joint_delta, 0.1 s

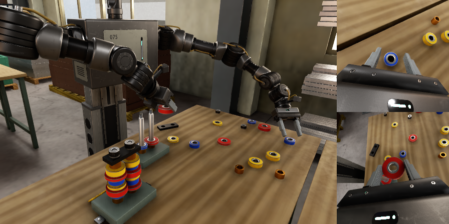R joints 102 35 -111 120 -26 15 -103, 423 -32 218, -17 72 -67, 97 23 1, 59. L joints 74 51 -105 53 -16 28 -106, 708 473 49, 60 -45 -67, -59 -80 1, 62. Torso joints 757. Base. Camera 1010 -574 518, -67 64 -37, 68 73 2

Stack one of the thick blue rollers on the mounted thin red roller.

R531589501592481483520490 L499500500500501499500500
